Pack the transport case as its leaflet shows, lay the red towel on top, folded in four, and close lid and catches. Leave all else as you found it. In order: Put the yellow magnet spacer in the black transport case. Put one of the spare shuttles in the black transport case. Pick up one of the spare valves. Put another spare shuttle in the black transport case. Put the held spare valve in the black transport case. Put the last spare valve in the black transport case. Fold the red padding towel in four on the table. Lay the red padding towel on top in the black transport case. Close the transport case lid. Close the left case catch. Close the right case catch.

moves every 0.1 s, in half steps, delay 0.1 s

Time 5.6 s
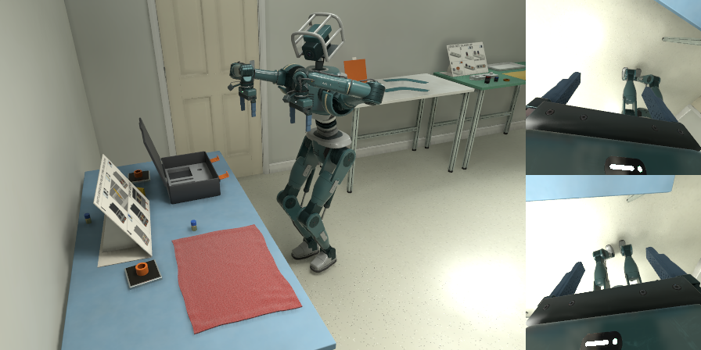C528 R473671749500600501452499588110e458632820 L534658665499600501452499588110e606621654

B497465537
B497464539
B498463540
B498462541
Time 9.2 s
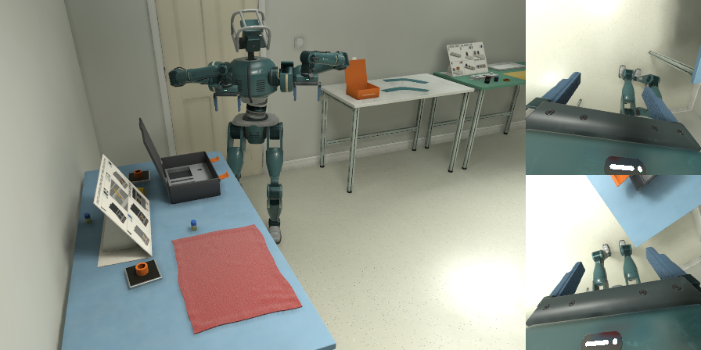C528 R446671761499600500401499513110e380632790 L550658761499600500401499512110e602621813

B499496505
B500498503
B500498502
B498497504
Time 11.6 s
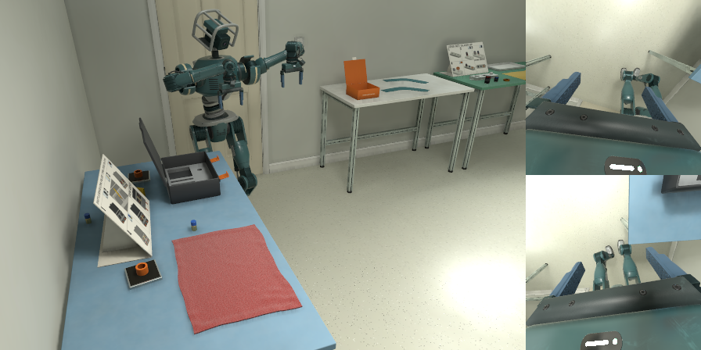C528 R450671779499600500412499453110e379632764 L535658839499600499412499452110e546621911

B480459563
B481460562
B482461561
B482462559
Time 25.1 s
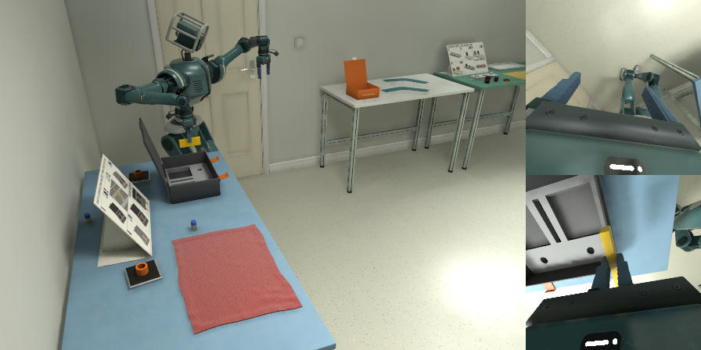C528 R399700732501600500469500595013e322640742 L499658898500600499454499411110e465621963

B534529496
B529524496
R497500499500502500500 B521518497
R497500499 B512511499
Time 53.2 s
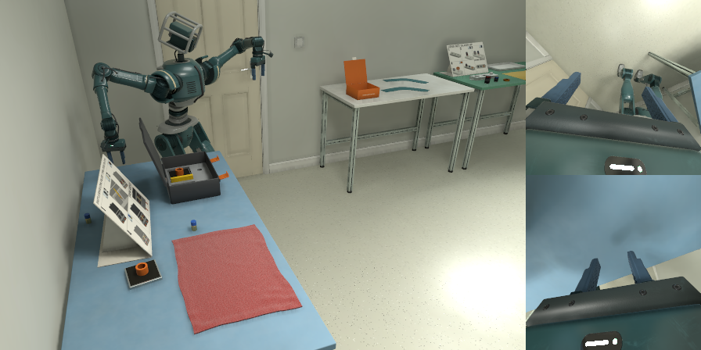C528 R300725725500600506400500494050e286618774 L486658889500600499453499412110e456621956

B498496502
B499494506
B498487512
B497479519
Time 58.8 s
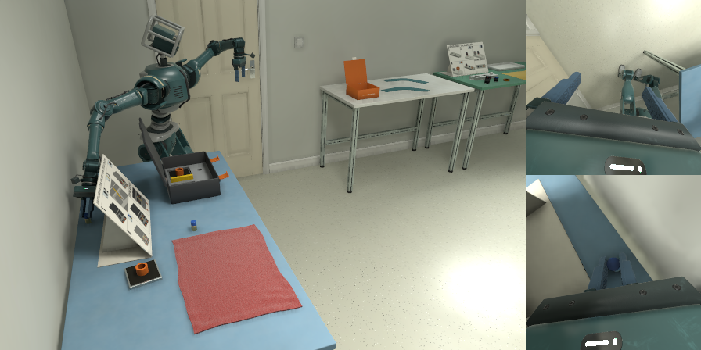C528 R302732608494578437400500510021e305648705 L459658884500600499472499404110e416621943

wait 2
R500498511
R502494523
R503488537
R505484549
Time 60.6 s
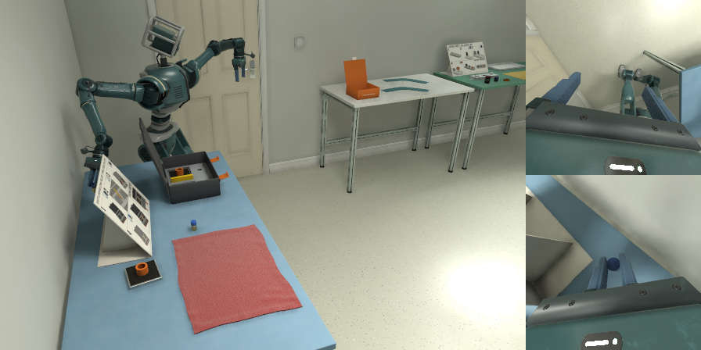C528 R297717650479577440406501533021e280628733 L459658884500600499472499404110e416621943

hold
hold
hold
B500502500
B501505499
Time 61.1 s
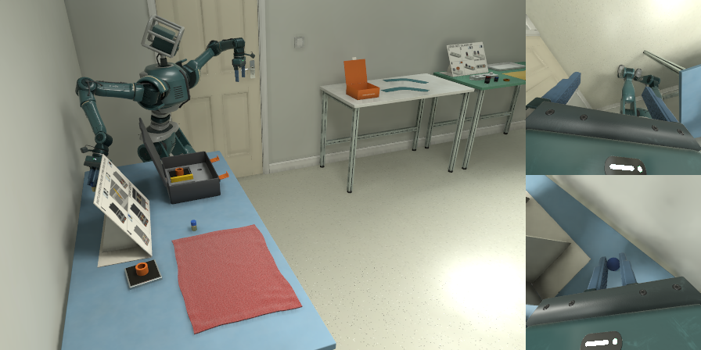C528 R296717651479577440406501534021e279627734 L459658884500600499472499404110e416621943

B503509497
B504514496
B505518495
B506522494
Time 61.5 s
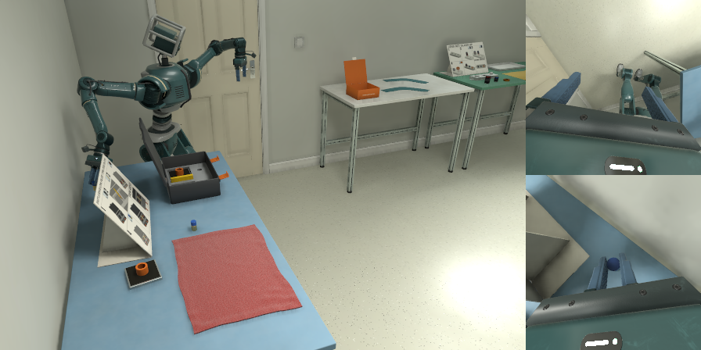C528 R297717655478577440406501535021e281627738 L461658886500600499471499404110e419621946

B508526493
B509529492
B509532491
B509534490
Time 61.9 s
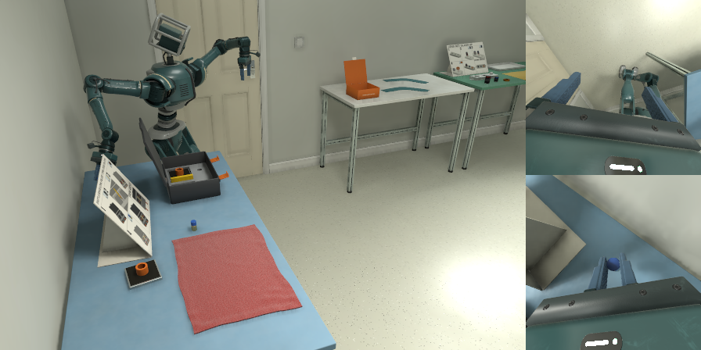C528 R299717665477577441407501537021e285627749 L469658894500600499469499405110e427621954

B510536490
B511538490
B511539489
B511538489
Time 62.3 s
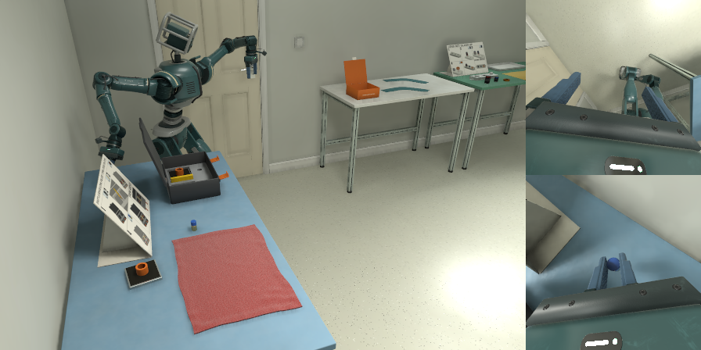C528 R303717680475577441408501539021e291627764 L479658903500600499466499406110e439621965

B511537489
B511536490
B510535490
B509533491
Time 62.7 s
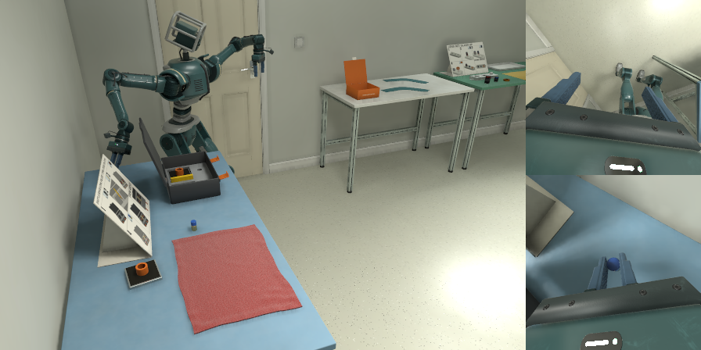C528 R307717696474577442409501542021e298627780 L490658913500600499463499407110e453621976

B509531492
B508527493
B507524493
B505520494
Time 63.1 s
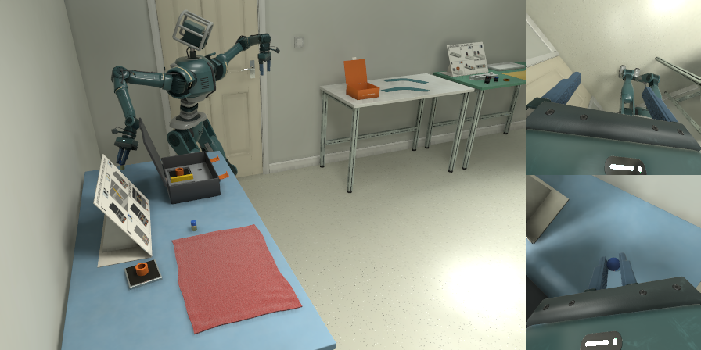C528 R312717708472577443410501545021e304627793 L500658922500600499461499408110e464621985

B504516495
B503511497
B502506498
B501503499
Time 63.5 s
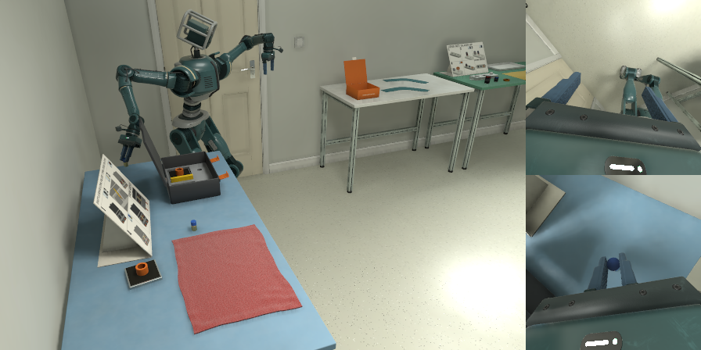C528 R314717715471577443411501546021e308627800 L505658926500600499460499408110e470621989

B503502497
B507503492
B512505487
B517507481
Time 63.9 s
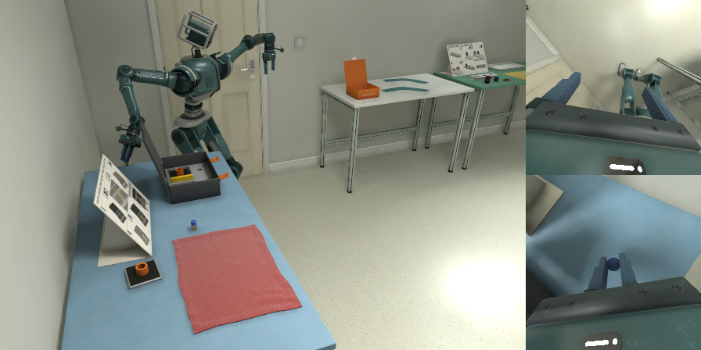C528 R313717717471577444412501547021e308627801 L507658925500600499459499409110e473621989

B522509476
B526511471
B530512467
B534514462
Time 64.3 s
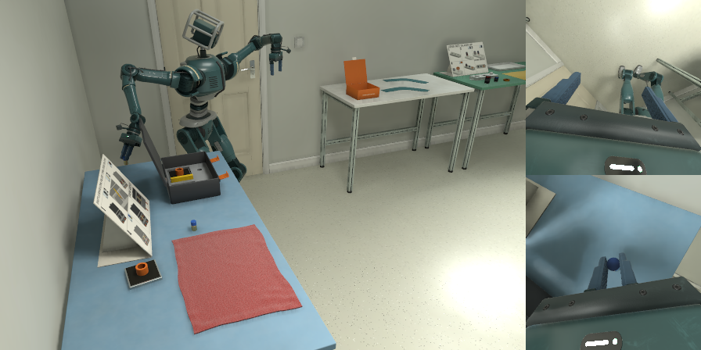C528 R312717722467577446415501553021e312627806 L519658916500600499453499412110e489621983

B539515458
B543517453
B546518449
B549519445
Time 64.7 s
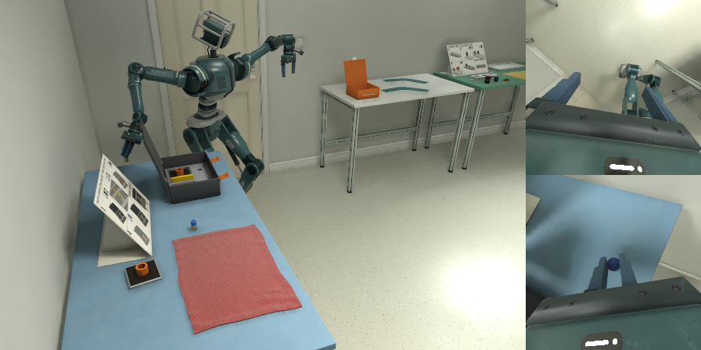C528 R309717731461577450422501563021e320627815 L539658899500600499442499418110e517621969

B553520442
B556521438
B559522435
B562523432
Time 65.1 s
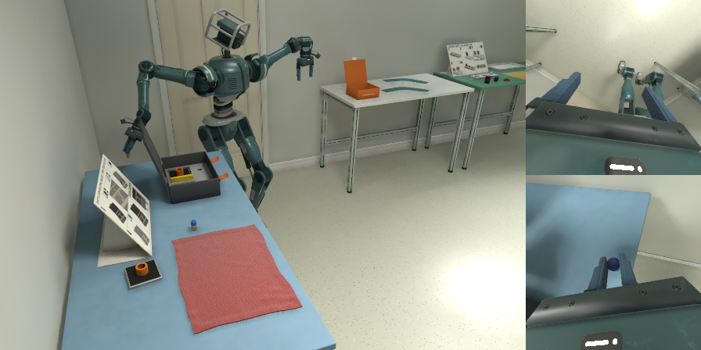C528 R308717745453577458434501575021e333627826 L563658871500600499429499430110e553621943

B564523430
B566524428
B568525426
B570525424
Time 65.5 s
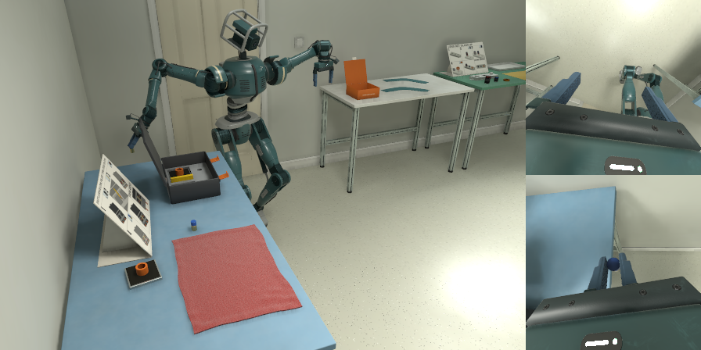C528 R309717762445577468451501587021e351627836 L585658833499600499416499446110e590621905

B571525423
B571525422
B572526421
B572526421
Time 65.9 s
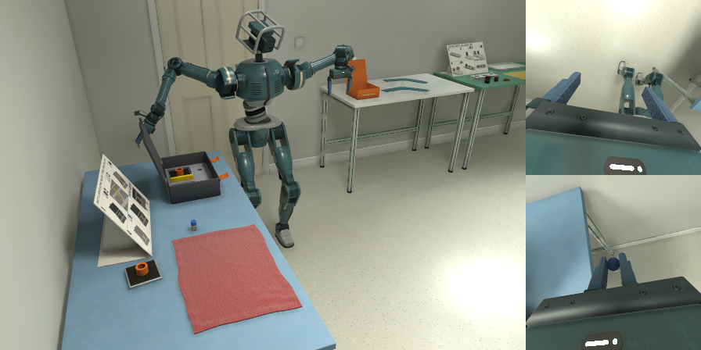C528 R315717780439577482472501596021e372627842 L599658786499600499406499466110e621621855

B572526422
B571525422
R499500498502502499500 B570525423
B569525424
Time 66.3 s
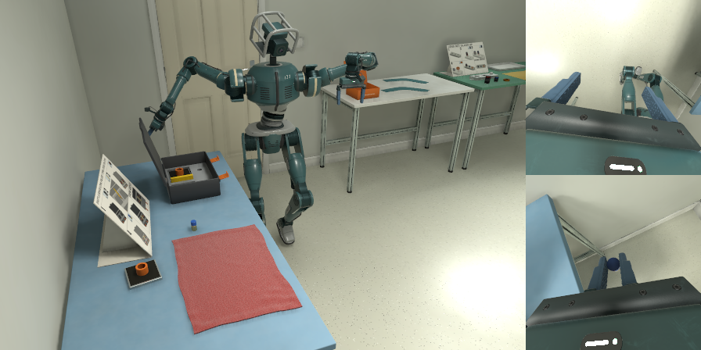C528 R325717796437577496495501600021e395627844 L603658736499600500401499489110e640621798

R500500500500500500500 B568525425
Re505508509 B567524427
B565523429
B562523432
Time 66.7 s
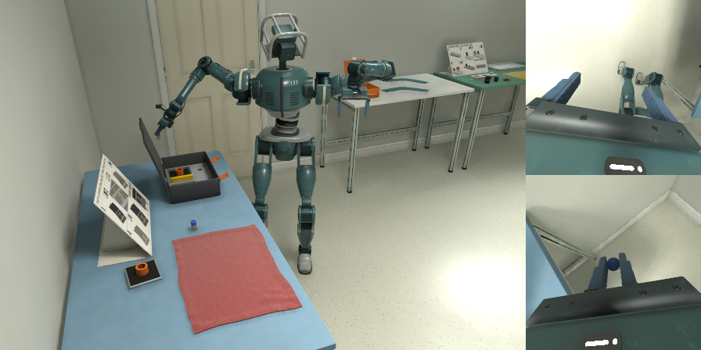C528 R338717809438577511518500598021e416628840 L595658689499600500401499511110e645621741

B559522435
B557521438
B554520441
B550520444
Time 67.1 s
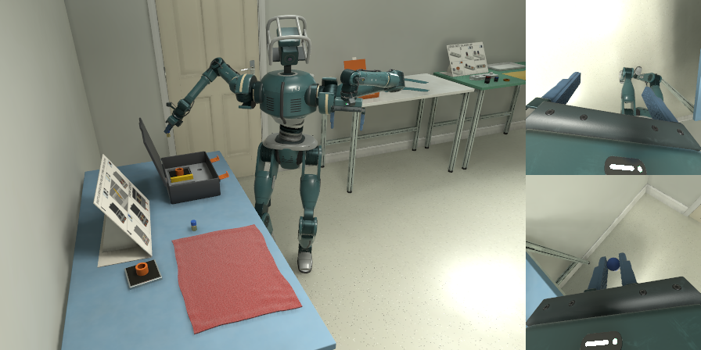C528 R351717818441577523537500593021e434628833 L580658650499600500405499531110e639621691

B546518448
B543517453
B539515457
B535514461
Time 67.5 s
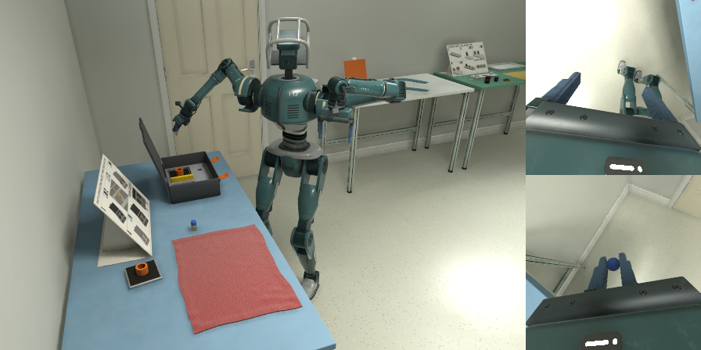C528 R362717823445577532551500586021e447628825 L562658621499600500411499545110e628621653

B530512466
B526511471
B522509476
B517508481
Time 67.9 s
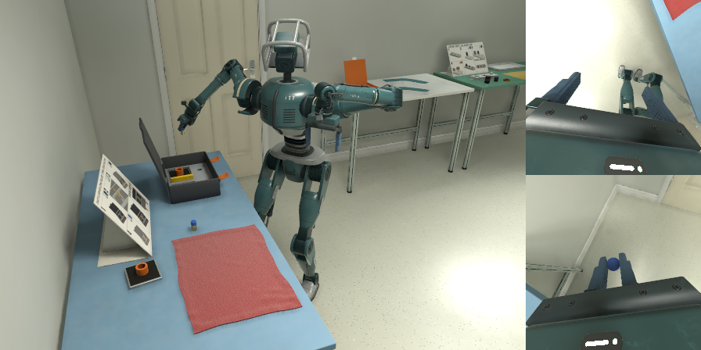C528 R370717826449577538560500580021e455628819 L548658604499600500416499554110e617621629

B513506486
B508503491
B504501495
B500501496
